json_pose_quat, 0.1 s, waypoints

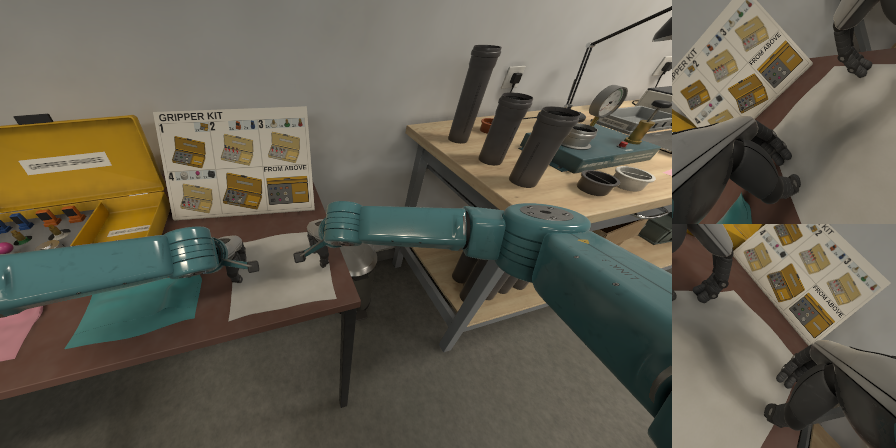R 598 -88 16, 4 1 -100, 99 12 4, 34, tips 15 22 124, 21 70 125, 4 72 125. L 594 104 14, 4 0 -100, -100 9 -4, 25, tips 15 -29 123, 21 -67 124, 4 -70 124. Base. Head -14 41. Camera 169 -21 498, 73 -19 -66, -25 -97 0
{"right": {"position": [0.598, -0.088, 0.016], "rotation": [0.013, 0.664, 0.747, 0.017], "gripper": 0.034, "thumb": [0.015, 0.022, 0.124], "index": [0.021, 0.070, 0.125], "middle": [0.004, 0.072, 0.125]}, "left": {"position": [0.594, 0.104, 0.014], "rotation": [0.012, -0.674, 0.738, -0.015], "gripper": 0.025, "thumb": [0.015, -0.029, 0.123], "index": [0.021, -0.067, 0.124], "middle": [0.004, -0.070, 0.124]}, "base": [0.000, 0.000, 0.000], "head": [-0.250, 0.720]}

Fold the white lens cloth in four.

{"right": {"position": [0.598, -0.089, 0.011], "rotation": [0.014, 0.664, 0.747, 0.017], "gripper": 0.031, "thumb": [0.015, 0.023, 0.124], "index": [0.021, 0.068, 0.125], "middle": [0.004, 0.071, 0.124]}, "left": {"position": [0.595, 0.105, 0.011], "rotation": [0.014, -0.675, 0.738, -0.016], "gripper": 0.011, "thumb": [0.016, -0.038, 0.120], "index": [0.021, -0.061, 0.123], "middle": [0.004, -0.066, 0.123]}, "head": [-0.252, 0.720]}
